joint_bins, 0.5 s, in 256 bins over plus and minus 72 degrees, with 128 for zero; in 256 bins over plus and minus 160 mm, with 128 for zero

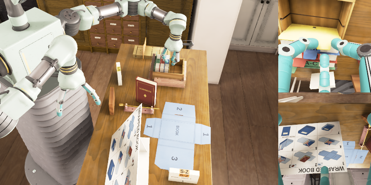R joints 104 22 -73 114 -116 131 139, 378 -59 348, 0 0 -100, 0 100 0, 142, tips 0 -82 147, 71 41 147, -71 41 147. L joints 66 79 -66 85 -129 112 -54, 408 564 143, -5 -5 -100, 92 -39 -2, 26, tips 0 21 146, 18 -10 147, -18 -11 147. Torso joints 370. Base. Camera 985 -456 1098, -43 55 -72, 79 61 0

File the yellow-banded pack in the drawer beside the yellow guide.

128 128 128 128 128 128 128 255 128 128 128 128 128 128 128 128 128 126 148 133 169 135 132 189 201 128 161 128 157 111 128 98 111 128 128 128 128 128
